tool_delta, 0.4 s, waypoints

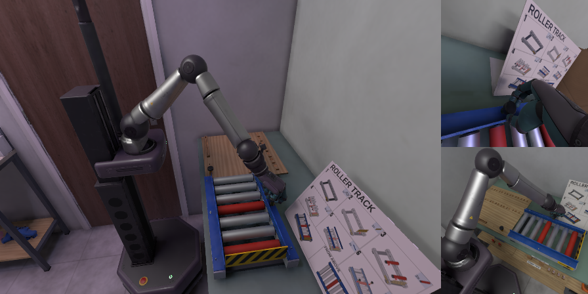R 190 633 590, 0 100 1, 88 1 -47, 22, tips 14 27 124, 24 66 125, 6 62 123, -10 42 56, -22 42 51. Base. Camera 745, -2 55 84, 100 3 0

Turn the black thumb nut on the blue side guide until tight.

R505500501499500569485t509531488i497484494m500490496r500501500l500500500 B500500500
